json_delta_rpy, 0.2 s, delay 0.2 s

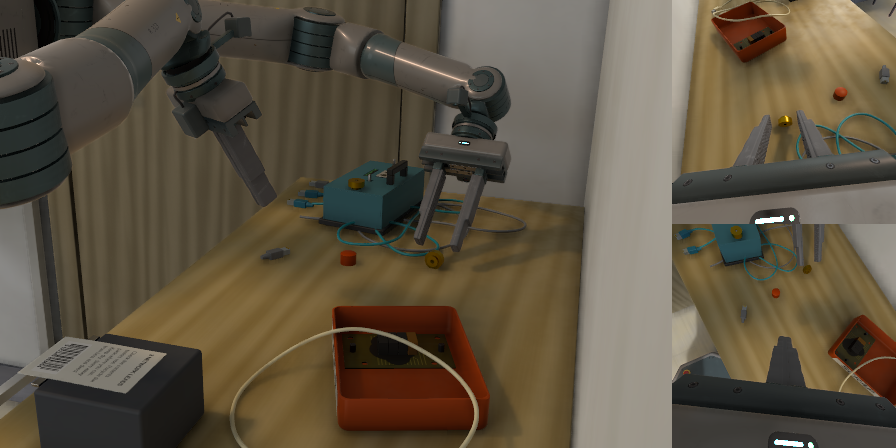R 510 65 145, 29 38 -88, 84 -55 4, 0. L 699 263 43, -8 -70 -71, -99 11 0, 45. Base. Camera 944 -843 466, -32 88 -34, 94 35 2

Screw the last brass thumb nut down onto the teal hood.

{"left": {"position": {"x": 0.6, "y": -0.1, "z": -7.7}}}
